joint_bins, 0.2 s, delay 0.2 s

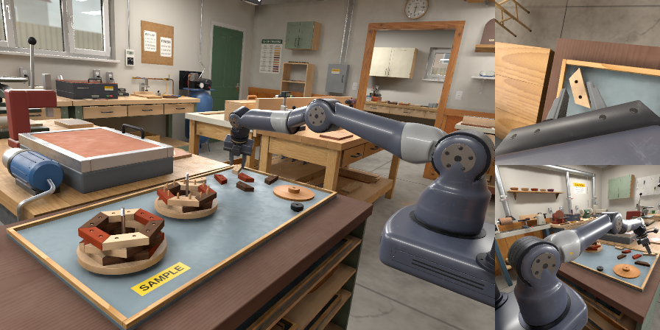R joints 3 88 6 -22 67 -114, 824 -111 928, 30 -36 -88, -88 -47 -11, 38. Torso joints 585. Base. Camera -12 900 1286, 59 -76 -27, -78 -63 7

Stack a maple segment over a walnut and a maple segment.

128 128 127 128 128 128 88 128 128 128 128
